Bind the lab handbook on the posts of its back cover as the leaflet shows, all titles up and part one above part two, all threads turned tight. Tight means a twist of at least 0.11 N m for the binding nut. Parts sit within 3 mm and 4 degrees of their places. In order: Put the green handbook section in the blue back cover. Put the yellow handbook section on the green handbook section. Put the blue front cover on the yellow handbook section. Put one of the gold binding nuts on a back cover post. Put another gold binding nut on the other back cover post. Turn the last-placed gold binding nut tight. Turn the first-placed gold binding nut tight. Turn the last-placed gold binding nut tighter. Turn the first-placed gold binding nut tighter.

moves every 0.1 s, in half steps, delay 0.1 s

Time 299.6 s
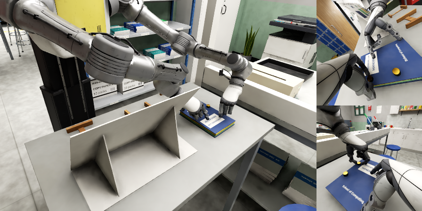C533 R550630438530585544581502441075t508487632i516610635m507547581r489543572e471544370 L582633439499600499534502594013t516470621i518429623m507452569r489454561e532578527

L497500500496396498500t500497500i500503500m500501510r500502508
L497498500496396498500t500493499i501506499m500500504r500501503
L496500498497396497500t500491498i501508497m500500497r500500497
L497500497500398497500t500502501i500498501m500500502r500500502e420584458
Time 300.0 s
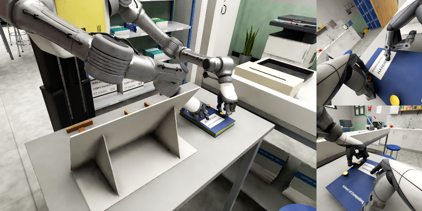C533 R550630438530585544581502441075t508487632i516610635m507547581r489543572e471544370 L582633440500600497462502592007t517466621i518433622m507453577r489456568e519591534

L499500498500422497500i499495502m500500502
L499498498500460497500t499506501i499494502
Lt499503501i499498501m499499502
Lt500501500
